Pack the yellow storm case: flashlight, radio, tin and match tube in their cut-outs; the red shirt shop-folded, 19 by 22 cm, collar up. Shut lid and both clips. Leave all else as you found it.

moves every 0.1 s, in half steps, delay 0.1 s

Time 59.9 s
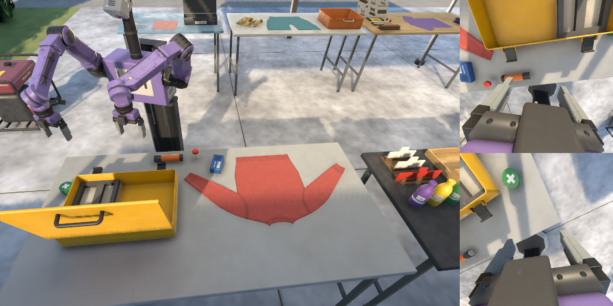C544 R309697472500600500402500520094e310612550 L398684465500600500402500520094e450611528

hold
R500500510 L504504504500504500500
R497500522 L510508508500512500497
R495498542 L517514517500522500500
R490498560 L525520523500532500500
R489498572 L531524529500538500500
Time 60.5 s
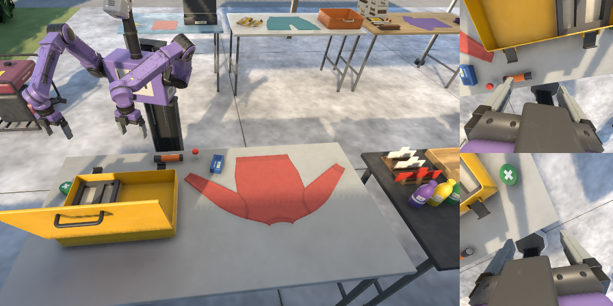C544 R308697476500600500402500520094e310610553 L399686466500600500404500527091e452611529

R487498578 L533526529500542500496
R489498578 L533528529500542500500
R487498578 L531528529500542500500
R487498576 L531528529500542500500e552522506
R487500578 L533528529500542500497e554524506
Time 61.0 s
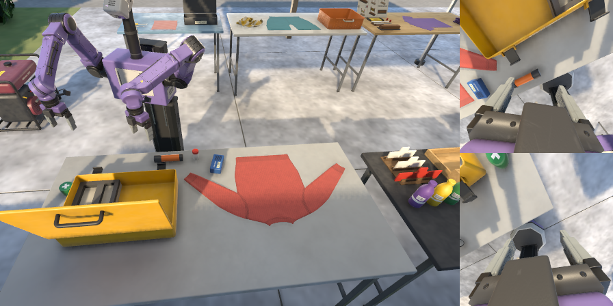C544 R306696492500600500402500520094e309603565 L406692473500600500416500555087e462614530

R490500570 L531524527500540500500e548524504
R494500564504500500500e440492554 L525520523500534498500e540518505
R494500554502500500500e372516551 L521518519500528498500
R492500550e326542552 L519518519500526498500
R486500556e310572555 L521520523500532500500
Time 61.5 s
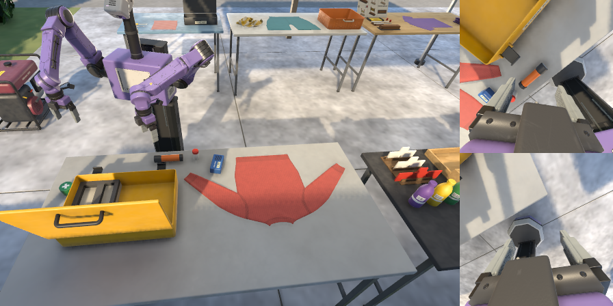C544 R305696505500600501402500520094e300600577 L412696477500600500432500574084e472618532

R486498566e316598557 L525524527500536500496
R487496572e332618558 L533528529500540500500
R489496574e358630555 L535528529500542500497
R487498576e382636550 L533528529500542500500
R487500576e404638547 L531528529502542500500
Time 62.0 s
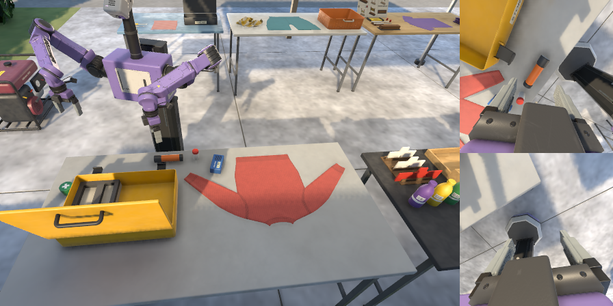C544 R302696520500600500402500520094e263620590 L418702483499600499456500590078e481624534

R487500578e422640541 L531528529502542498500
R487500574e443634536 L531526527500540498497
R490500564e461612531 L527522523500534498500
R492500550e477584521 L521518519500526500500e532538509
R497502530 L514510510500516500500
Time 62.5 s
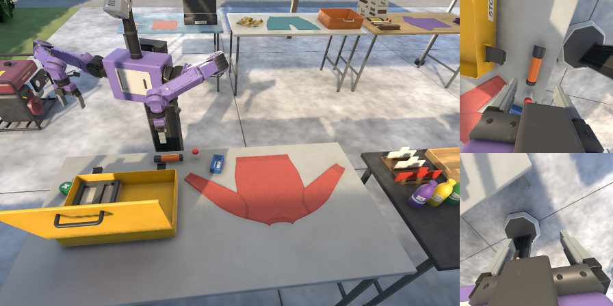C544 R299696533500600499402501520094e247649599 L424707488500600500482500598075e490632537

hold
hold
R500500502
R500500502500500500500
hold
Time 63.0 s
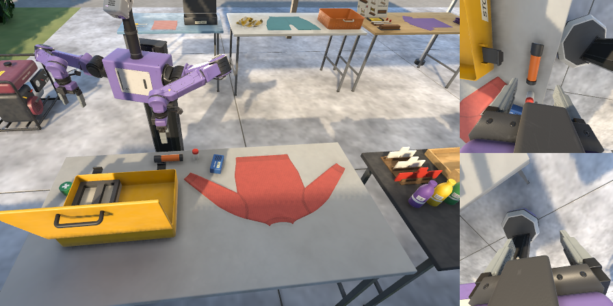C544 R299696537500600500402500520094e245655600 L426708490500600500489500599075e493635537

hold
L500516498
L500534496500500500495
L500556494
L500570492500500500494
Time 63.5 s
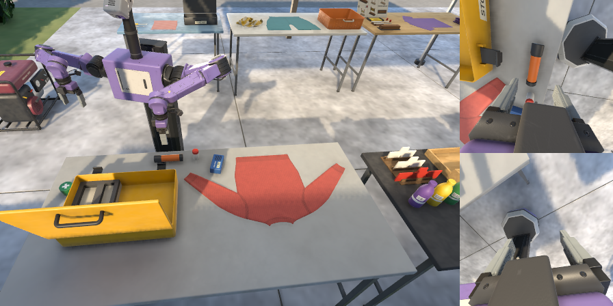C544 R299696537500600500402500520094e245655600 L426711489500600500489500599070e492636537

L500580490e493524470
L500584490500500500496e491526466
L500584492e489526466
L498584494500502500495e487524466
R500500500 L498584498
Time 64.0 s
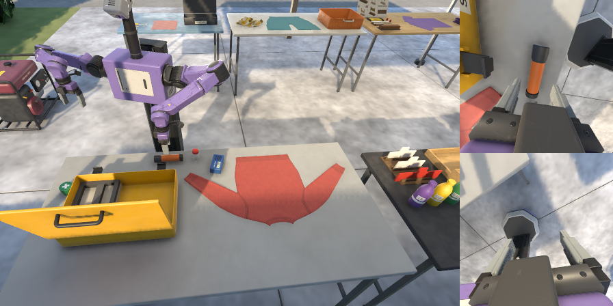C544 R299696537500600500402500520094e245655600 L426729487500600500489500599058e490640530

L500582500500500500497
L500572500
L500556500
L500534500498500502500
hold
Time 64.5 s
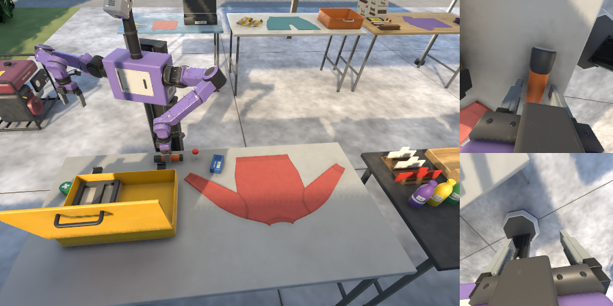C544 R299696537500600500402500520094e245655600 L425744487501600501489499599055e487644523

hold
hold
L500500500500500500492
hold
L500500500500500500492
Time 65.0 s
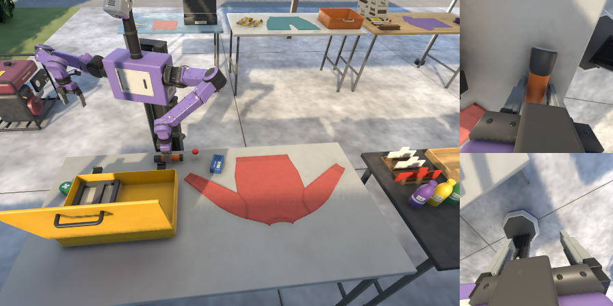C544 R299696537500600500402500520094e245655600 L426745487500600500489500599047e487645523

hold
L500500500500500500492
hold
L500500500500500500492
hold
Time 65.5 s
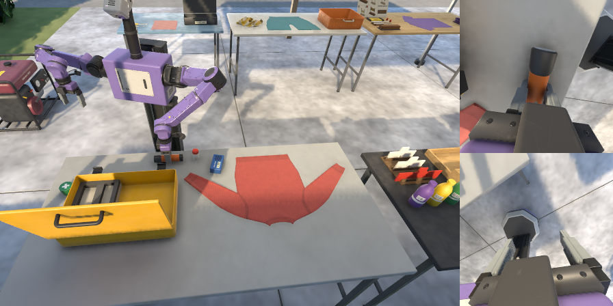C544 R299696537500600500402500520094e245655600 L426745487500600500489500599034e487645523

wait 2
L500480500
L500456500500498500500
L500424500500496500500e517480531
L498406502500492500500e515474535
L490412498500486500500e503470524
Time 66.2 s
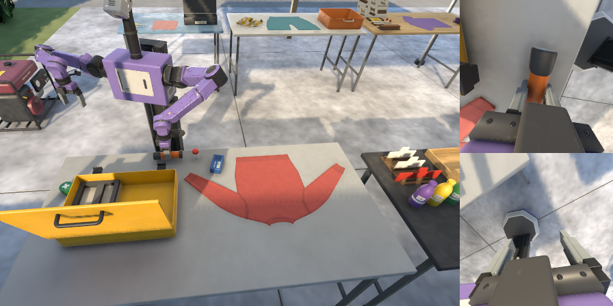C544 R299696537500600500402500520094e245655600 L426737487500600500488500599034e488643525

L478432493500476500500e486464507
L466456491502468498500e468464489
L460472489500462500500e459464483
L456480486500458500500e455466478
L456482486500458500500
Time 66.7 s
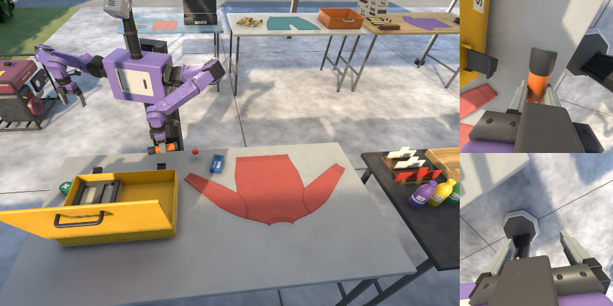C544 R299696537500600500402500520094e245655600 L420726486500600500468500595034e485636527

L456482488500458500500
L456482488500458500500
L456482486500458500500
L456482486500458502500
L456482488500458500500
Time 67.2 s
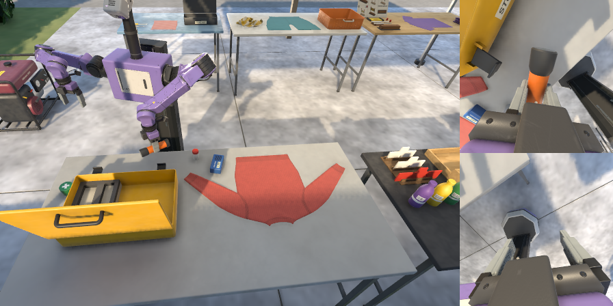C544 R299696537500600500402500520094e245655600 L412723483501600500443500582034e475629523

L456482488498458500500e456478488
L456482488498458500500e454480490
L456482488500458500500
L456482486500458502500
L456480486500458502500
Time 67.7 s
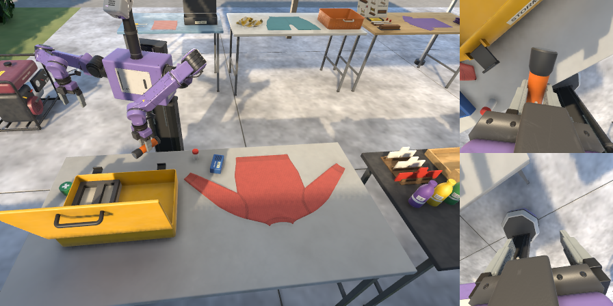C544 R299696537500600500402500520094e245655600 L402719480501600500419500558034e464624520

L456482486498458500500
L456482488500458500500
L456482488500458500500
L456482488500458500500e456488496
L456482486500458500500
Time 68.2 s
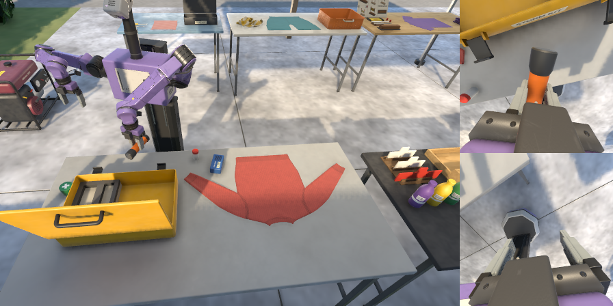C544 R299696537500600500402500520094e245655600 L392715477500600500405500530034e453619520

L456482488500458500500
L456482486498458502500
L458482489498460502500
L464484489498464500500
L470488493500472500500
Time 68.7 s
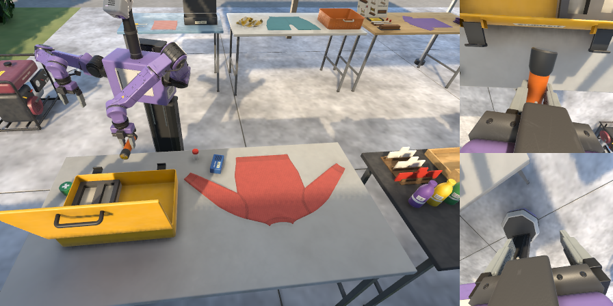C544 R299696537500600500402500520094e245655600 L383712475500600500400500500034e443617519

L482492495500482500500
hold
hold
hold
hold
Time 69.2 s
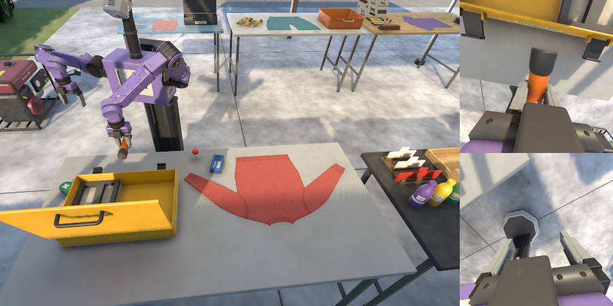C544 R299696537500600500402500520094e245655600 L380711474500600500401500489034e438616520

hold
B503500500
B513500500
B527500500
B541500500
B551500501
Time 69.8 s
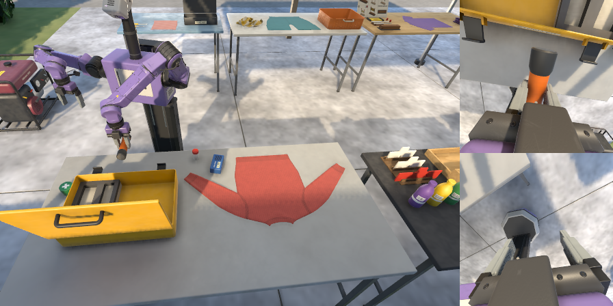C544 R298695534500600499402500520094e244655595 L379710470500600499401500489034e437616515

B560500501
B564500501
B565500501
B562500501
B556500500
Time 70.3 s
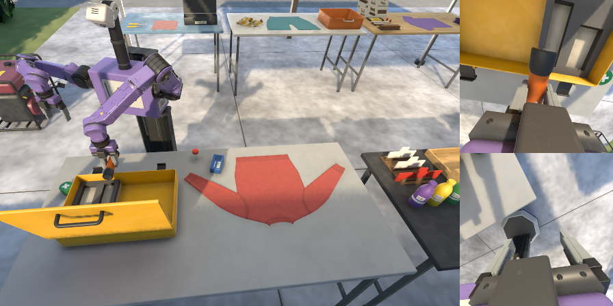C544 R292696502500600500402500520094e238655566 L374711439500600500401500489034e432616486

B547500500
B535500500
B521500500
hold
hold
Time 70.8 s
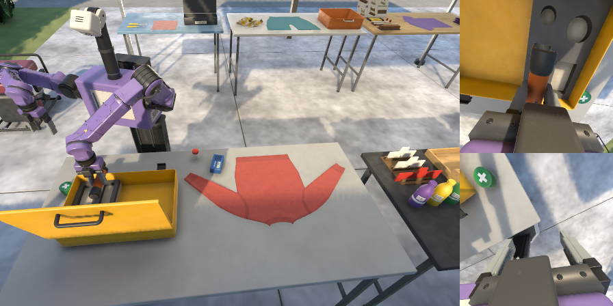C544 R288696481500600500402500520094e234655544 L369711418500600500401500489034e427616464

hold
hold
hold
L498512496
L498524500
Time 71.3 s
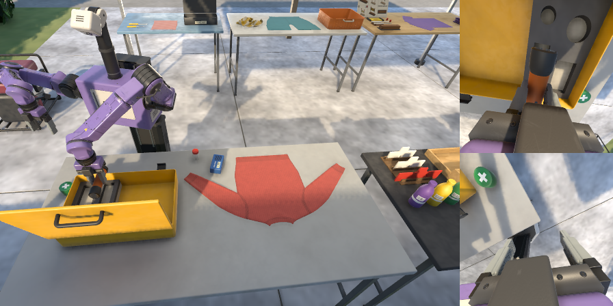C544 R288696481500600500402500520094e234655544 L369711418500600500401500489034e427616464

L498540500
L498552498
L498562496
L498562496
L500554498
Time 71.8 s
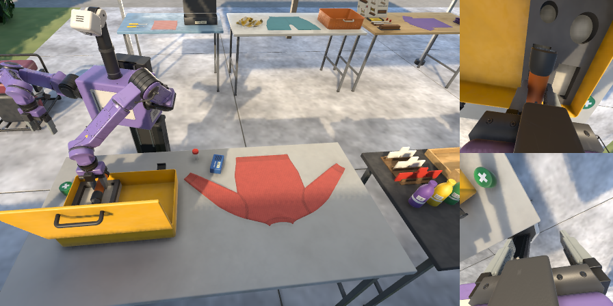C544 R288696481500600500402500520094e234655544 L369719417500600500401500489034e424619461

L500542500
L502524502e498514488
L500512502
hold
hold
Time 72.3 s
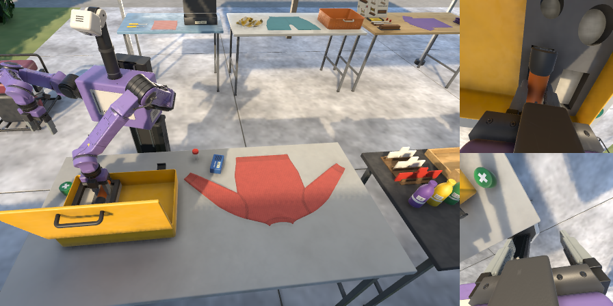C544 R288696481500600500402500520094e234655544 L369728417500600500401500489034e423623458

hold
hold
L500502500
L500506500
L500512500
L500512500
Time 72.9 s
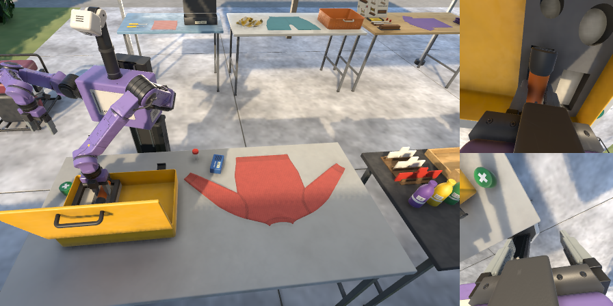C544 R288696481500600500402500520094e234655544 L369729417500600500401500489034e422624458

L500514500
L502512500
L502512500
L500512500
L500512502
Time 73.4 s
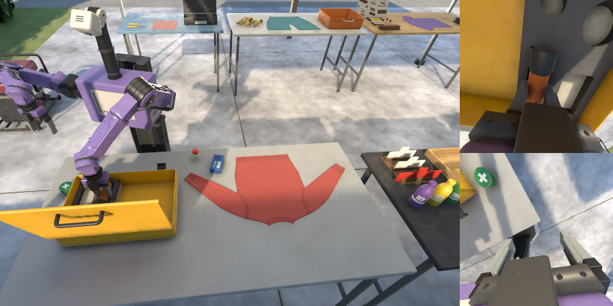C544 R288696481500600500402500520094e234655544 L369732417500600500401500489034e422625457

L500514502
L500514502
L500512500
L500510500
L500498500500500500500
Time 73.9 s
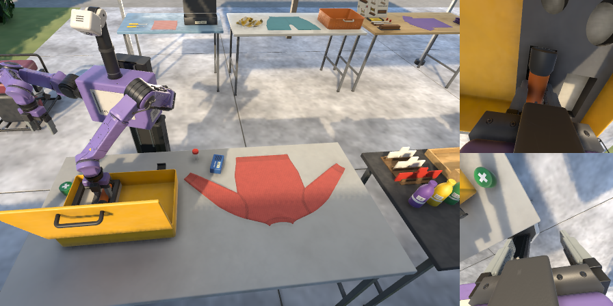C544 R288696481500600500402500520094e234655544 L369734417500600500401500489034e421626456

hold
hold
hold
hold
hold
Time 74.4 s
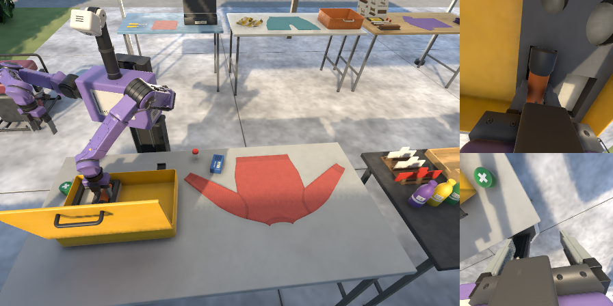C544 R288696481500600500402500520094e234655544 L369734417500600500401500489034e421626456

L500498500500500500518
hold
hold
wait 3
L502484500
L502464500500500500505
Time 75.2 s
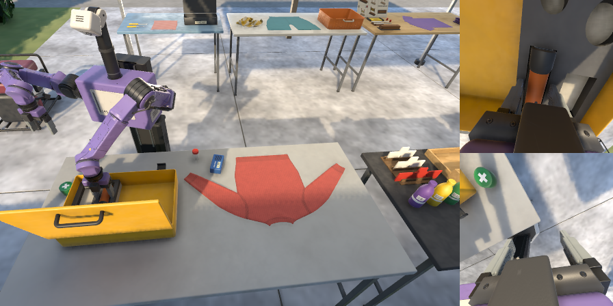C544 R288696481500600500402500520094e234655544 L369734417500600500401500489052e421626456

L500438500
L500422500500502500510
L500412500
L500408500502500500509e525470527
L500406500e523472527
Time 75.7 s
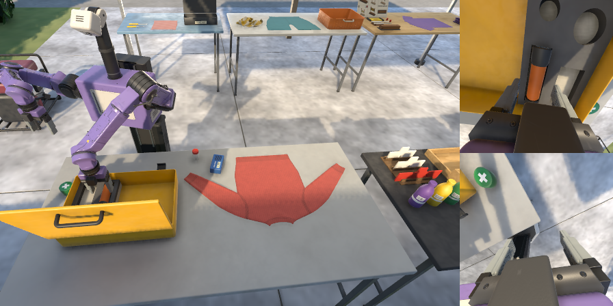C544 R288696481500600500402500520094e234655544 L369722417500600500401500490066e424620461

L500408500500500498505e521474527
L500420500500500498500
L500438502
L500462500
hold
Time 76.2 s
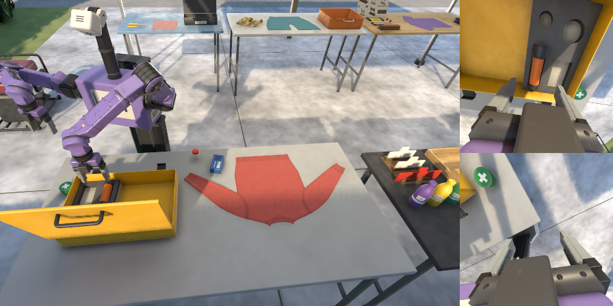C544 R288696481500600500402500520094e234655544 L369705417500600500401500489080e428615466

hold
hold
hold
B500500501
B500500509
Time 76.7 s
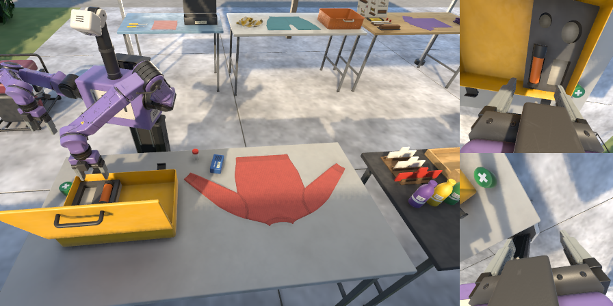C544 R288696481500600500402500520094e234655544 L369702417500600500401500489080e428614467

B500500525
L502500500 B500500544
R504500498 L506500500 B500500559
B500500567
R504498498 B500500569
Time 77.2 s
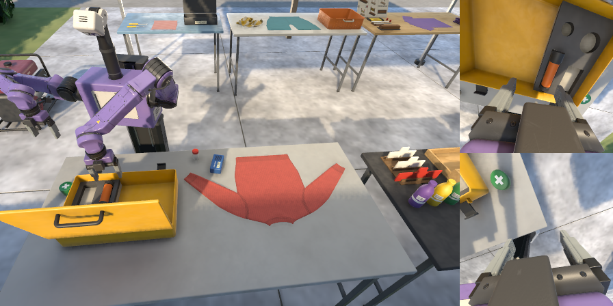C544 R295696473500600500400500509094e235655530 L382702418501600500402501479080e436614473

B500500566
B500500558
B500500544
B500500526
R496500502 L498500500
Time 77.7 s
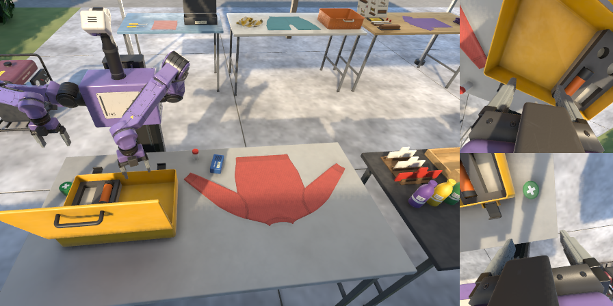C544 R314696457500600500401500486094e241654500 L411702424500600500410500457080e450614490

L494500500
hold
L498500500
hold
R502500500
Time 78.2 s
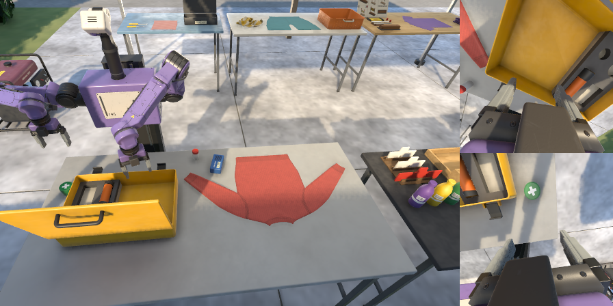C544 R313696457500600500401500486094e242655499 L411702424500600500410500457080e450614491

hold
hold
L514502512500504500500
L533506525500508500500
L559510542500512500500
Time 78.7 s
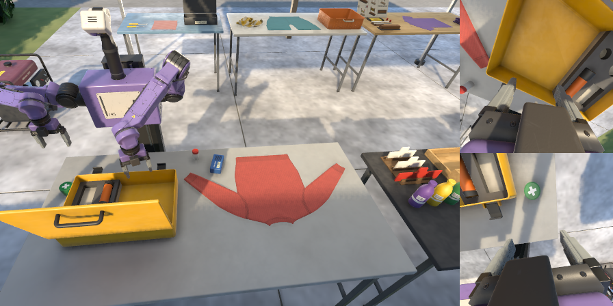C544 R313696457500600500401500486094e242655499 L412702425500600500409501458080e451614491

L574512555500516500500
L582514563500518500500e576498557
L584514565500520500500
L586514565500520500500
L586514565502520500503
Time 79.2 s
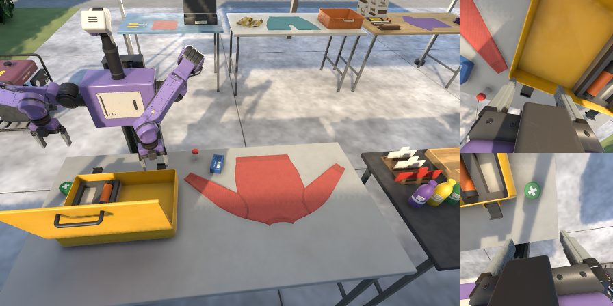C544 R314696457500600500401500486094e242655499 L428705437500600500405500469080e464613501

L586514565502520500500e574518571
L586514567502520498500e573524575
L586514567500520498500
L586514565500520498500
L578514559500518500500e565546578
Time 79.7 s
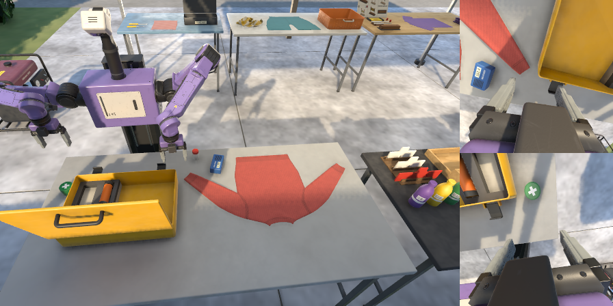C544 R314696457500600500401500486094e242655499 L446708451500600500401500483083e480617517

L568512554502516500500e588592571
L560512548502514500500e612660566
L562512546502514498500
L568512546500514498500
L572512549500516498500
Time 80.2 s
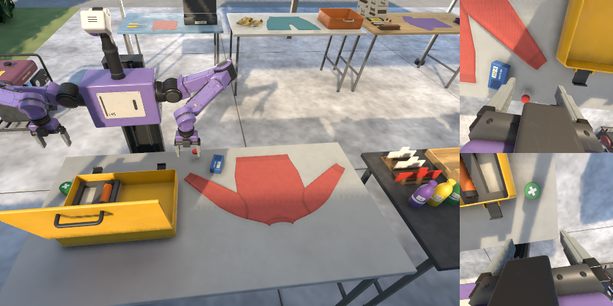C544 R314696457500600500401500486094e242655499 L460710462499600500400499495083e500641533

L578514555500518498500e502736556
L584516559500518496503e478674565
L590516565500518496500e467612579
L594516567502518496500e467570585
L594516569502518496500e465544585
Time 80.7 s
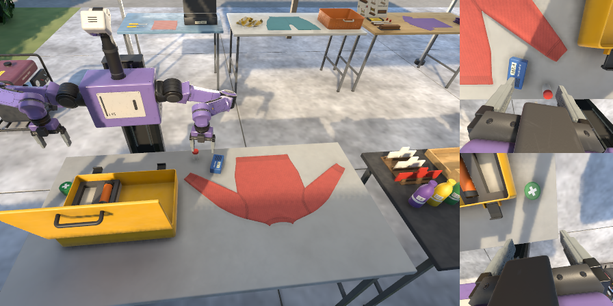C544 R314696457500600500401500486094e242655499 L474713472499600499400499507086e502687546

L586514563502516498500e467530575
L572512555502514498500e474512563
L551508538502510498500
L529504521
hold
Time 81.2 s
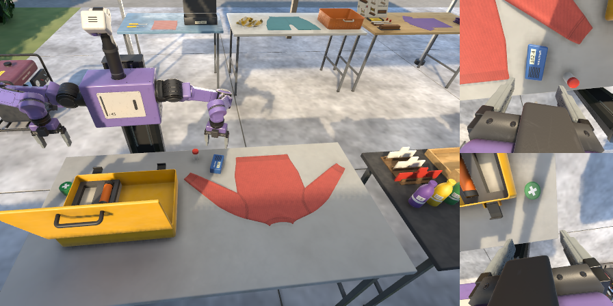C544 R314696457500600500401500486094e242655499 L491716485499600499402499519086e496694561

L504500502
hold
hold
L500514496
L498530490500498500496e498502500
L499552482500496500500e498502500
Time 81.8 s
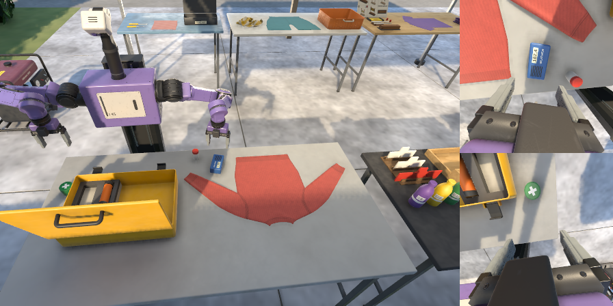C544 R314696457500600500401500486094e242655499 L492717485500600500402500519086e495694562

L499566478500494500497e496510498
L499576476500494500500e492522494
L499580478500494500497e488534494
L499582486e480542497
L498580492e474550503
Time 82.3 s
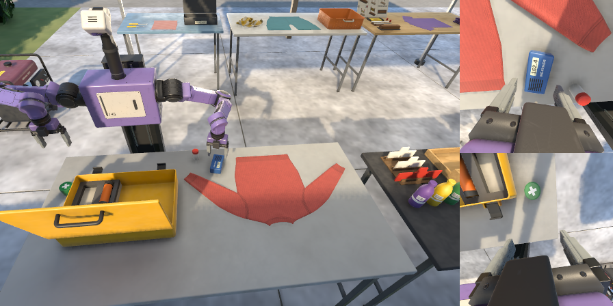C544 R314696457500600500401500486094e242655499 L491731481500600501401500516076e494697561

L498570498
L498556500
L498534500
L500518500
hold
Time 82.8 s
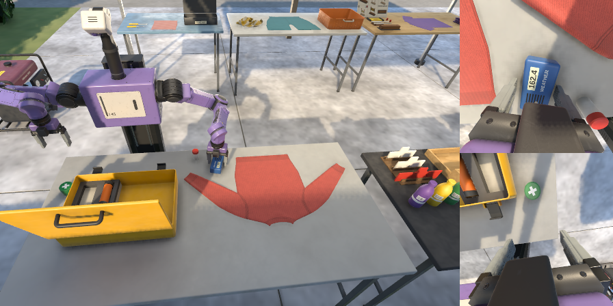C544 R314696457500600500401500486094e242655499 L491744480500600500401500515076e490705562

hold
hold
L500498500500500500493
hold
L500498500500500500493
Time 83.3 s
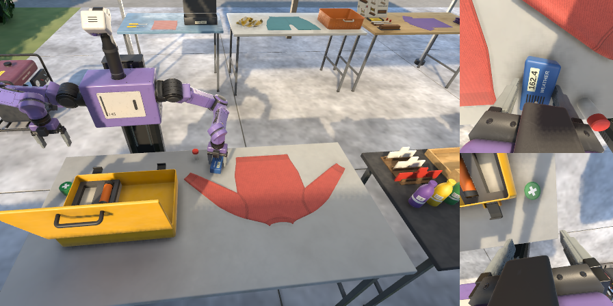C544 R314696457500600500401500486094e242655499 L491744480500600500401500515069e489706562

hold
L500500500500500500493
hold
L500500500500500500493
hold
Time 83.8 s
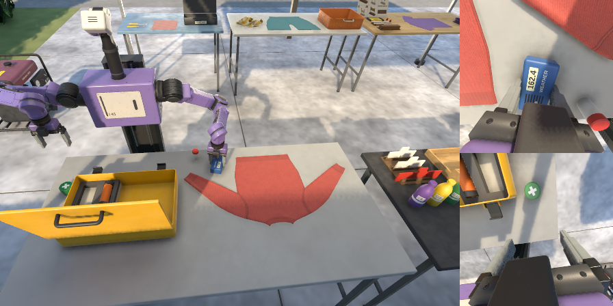C544 R314696457500600500401500486094e242655499 L491744480500600500401500515058e490706562

hold
L500500500500500500504
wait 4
L500478500
L500454500
L500418500e530452493
L494398498e536442487
L474396487500498500500
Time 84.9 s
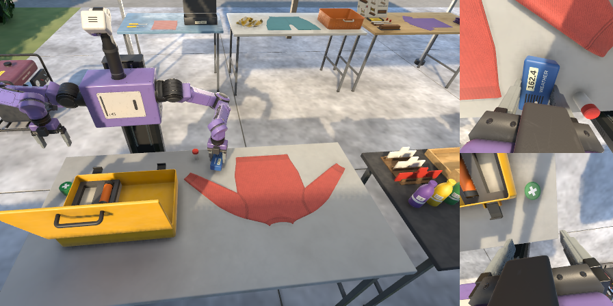C544 R314696457500600500401500486094e242655499 L491736480500600500401500515058e492702562

L449406474
L427418461500496500500
L416426455500496500500
L410432453500494500500
L406440453
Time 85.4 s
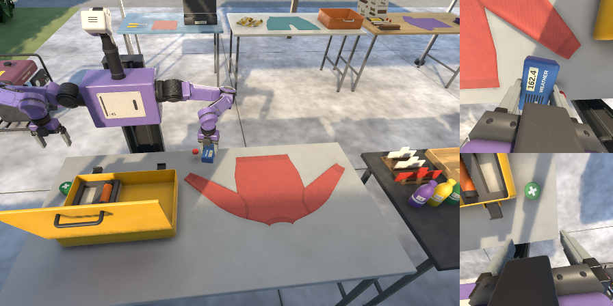C544 R314696457500600500401500486094e242655499 L479717474500600500401500513058e501685553

L400458452500494500500
L394478452498494500500
L388492452498492502500
L386498452498494502500
L386498452498494502500
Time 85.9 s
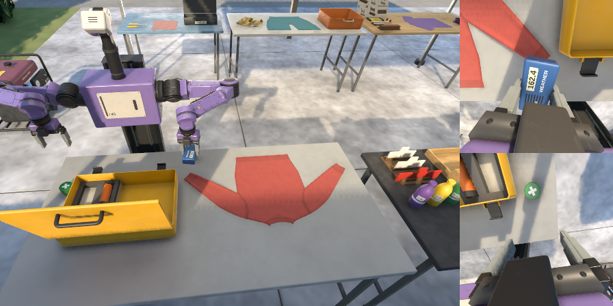C544 R314696457500600500401500486094e242655499 L458711464501600501400501508058e505663534

L386500452498494502500
L386500452498492502500
L386500452498492502500
L386498452498494502500
L386498452498494502500e424452399
